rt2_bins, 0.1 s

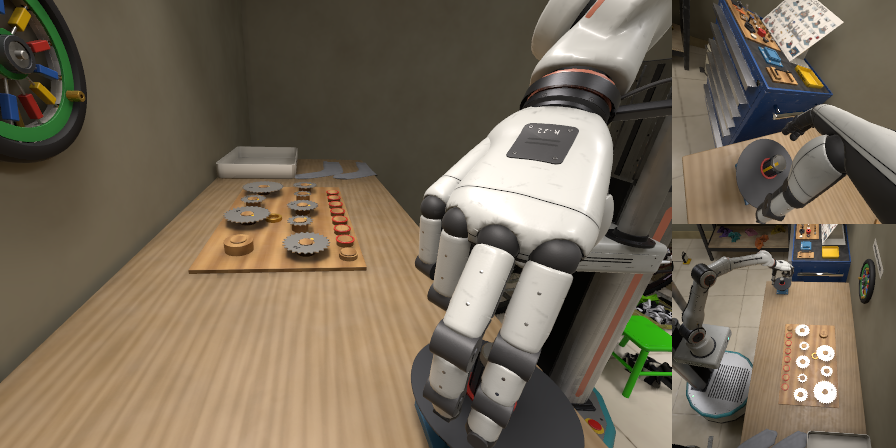R 469 610 128, 0 0 -100, 68 73 1, 133, tips 21 -11 176, 34 144 178, 9 143 178, -14 57 94, -31 56 84. Base. Camera 611 808 319, 1 -92 -39, -100 -3 3

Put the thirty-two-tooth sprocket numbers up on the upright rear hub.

0 135 115 135 128 128 126 6 128 128 128 128 128 128 128 128 128 128 128 128 129 127 128 128 128 128
